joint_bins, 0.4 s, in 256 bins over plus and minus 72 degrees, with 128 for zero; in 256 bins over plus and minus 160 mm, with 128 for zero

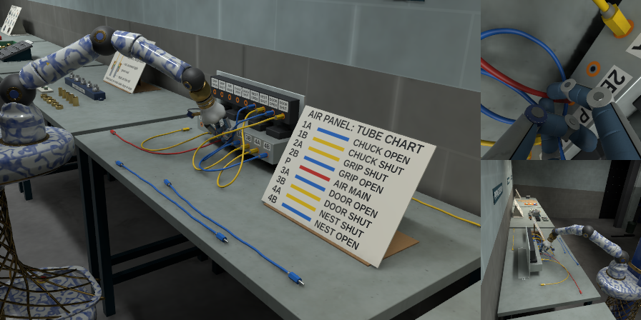R joints 25 56 -31 65 59 52 -72, 631 -389 78, 50 -1 -86, 86 -1 50, 26, tips 0 28 101, 10 -15 138, -8 -15 137. Torso joints 524. Base. Camera -286 -1720 609, 55 75 -36, 81 -59 2

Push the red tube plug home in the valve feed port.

128 128 128 127 128 128 128 20 128 128 128 128 128 128 128 128 128 128 128 128 128
